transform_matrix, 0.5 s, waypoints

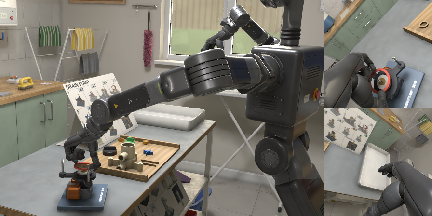R 392 -190 370, 0 0 -100, 100 0 0, 96, tips 15 -12 123, 21 106 124, 4 106 125, -13 107 122, -28 104 102. L 355 595 104, 0 0 -100, -100 -10 0, 32, tips 16 -14 109, 16 -79 108, 6 -44 69, -10 -41 61, -22 -41 55. Base. Camera -451 1282 539, 59 -77 -23, -79 -61 4
right matrix: 0.000 1.000 -0.001 0.392 1.000 0.000 -0.001 -0.190 -0.001 -0.001 -1.000 0.370; gripper: 0.096; thumb: 0.015 -0.012 0.123; index: 0.021 0.106 0.124; middle: 0.004 0.106 0.125; ring: -0.013 0.107 0.122; little: -0.028 0.104 0.102
left matrix: 0.095 -0.995 -0.003 0.355 -0.995 -0.095 0.004 0.595 -0.004 0.002 -1.000 0.104; gripper: 0.032; thumb: 0.016 -0.014 0.109; index: 0.016 -0.079 0.108; middle: 0.006 -0.044 0.069; ring: -0.010 -0.041 0.061; little: -0.022 -0.041 0.055
base: 0.000 0.000 0.000

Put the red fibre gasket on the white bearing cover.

right matrix: 0.000 1.000 -0.002 0.392 1.000 0.000 -0.001 -0.190 -0.001 -0.002 -1.000 0.370
left matrix: 0.095 -0.995 -0.003 0.354 -0.995 -0.095 0.004 0.595 -0.005 0.003 -1.000 0.090; gripper: 0.028; thumb: 0.016 -0.017 0.108; index: 0.016 -0.077 0.108; middle: 0.006 -0.044 0.068; little: -0.021 -0.041 0.055
